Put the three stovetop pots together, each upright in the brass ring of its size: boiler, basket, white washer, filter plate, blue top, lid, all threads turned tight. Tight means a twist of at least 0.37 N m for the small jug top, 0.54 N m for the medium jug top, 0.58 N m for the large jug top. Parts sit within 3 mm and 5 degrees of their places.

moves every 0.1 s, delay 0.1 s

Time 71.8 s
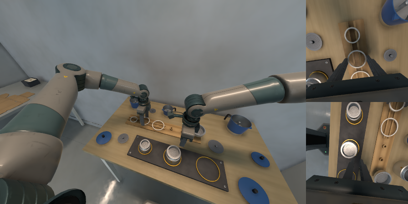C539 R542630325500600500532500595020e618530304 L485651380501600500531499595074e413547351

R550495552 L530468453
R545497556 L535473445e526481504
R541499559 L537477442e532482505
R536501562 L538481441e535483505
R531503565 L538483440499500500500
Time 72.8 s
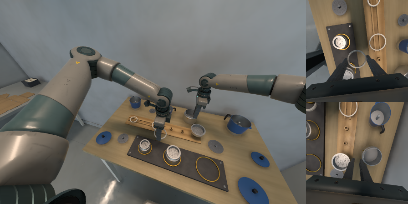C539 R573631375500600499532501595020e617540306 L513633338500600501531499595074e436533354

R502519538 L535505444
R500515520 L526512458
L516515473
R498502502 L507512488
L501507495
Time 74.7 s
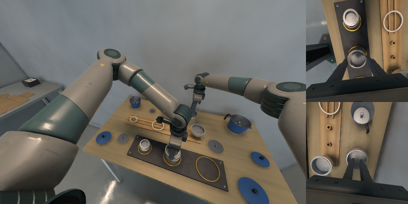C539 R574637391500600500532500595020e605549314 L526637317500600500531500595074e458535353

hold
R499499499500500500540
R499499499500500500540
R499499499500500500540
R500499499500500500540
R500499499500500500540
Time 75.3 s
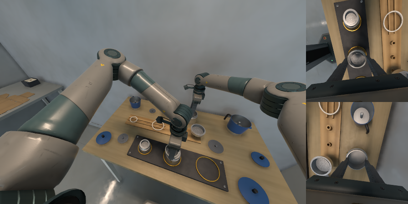C539 R574637391500600500532500595079e605549314 L526637317500600500531500595074e458535353

R500499498500500500518
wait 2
R499498499
hold
R499500499 L501500499
R499502499 L503500499
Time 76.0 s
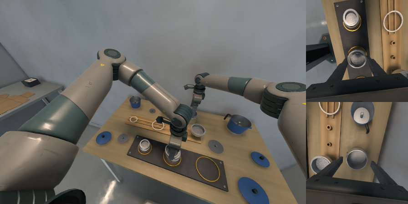C539 R574637391500600500532500595112e605549314 L526637317500600500531500595074e458535353

R500504499 L505500498
R500505499 L506500498
R500506499 L505500498
R499506498 L503501498
R499506498 L501503499
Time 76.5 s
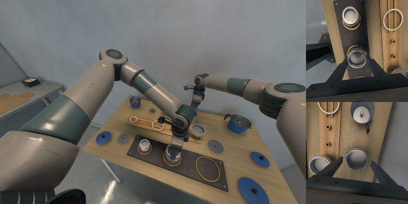C539 R574639391500600500532500595112e605550314 L528637316500600500531500595074e460535353

R499505499 L500504499
R499505499 L499505499
R499505499 L499505499
R499504499 L499504499
hold
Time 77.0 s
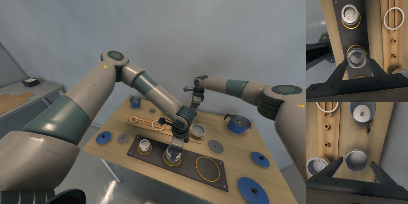C539 R574642391500600500532500595112e604552314 L528639316500600500531500595074e461537353

hold
hold
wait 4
R499499498500500500470 L500499499500500500517
L500498499
hold
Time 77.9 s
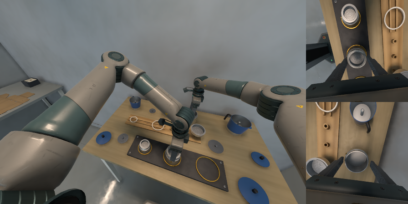C539 R574643391500600500532500595092e604553314 L528640316500600500531500595092e461537353

R500498499 L499496499
R500489498 L499491499
R500477498 L498484500
R499458494e504474496 L491480508
R499442488 L481479517
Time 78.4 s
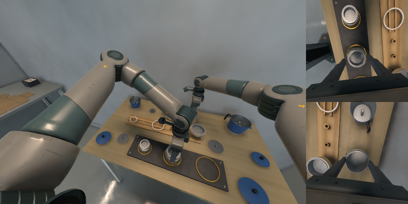C539 R574641391500600500532500595092e605551314 L528637316500600500531500595091e460536353

R500436476 L468484530e454488502
R499437464 L459490539
R500448451 L454496547
R501459440 L453500549
R502474432 L452504549e440507497
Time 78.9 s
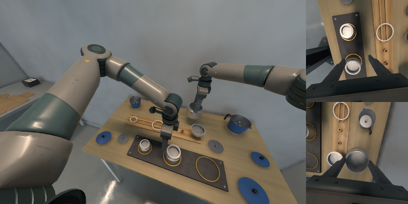C539 R574618381500600501532499595092e614534307 L516631329500600500532500595091e442531354

R501485428 L452506548e445506494
R502495426 L453507549
R501502425e534492465 L453508549
R501508425e532495466 L453509549
R501513426e529499468 L452511548
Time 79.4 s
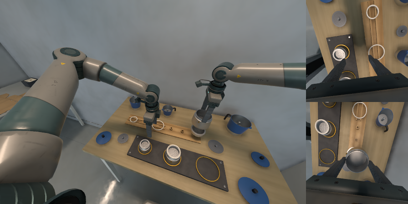C539 R575611353500600501532499595092e631526291 L497634350500600499532500595091e418534351

R501518426e527505470 L452512548
R501521428e525509472 L453514548
R501525429e523512474 L454515548
R501529431e521516477 L455517547
R501533434e518520481 L456520545
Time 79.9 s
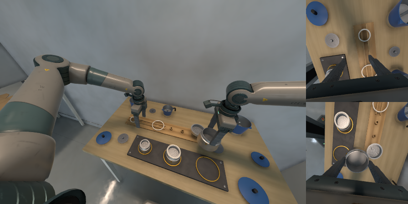C539 R576619324500600501532499595092e643527278 L478639370500600499532501595091e402539347

R501535440e516523485 L459524541
R501533454e511523491 L469524531
R500529470 L480523519
R500519485 L491515509
hold
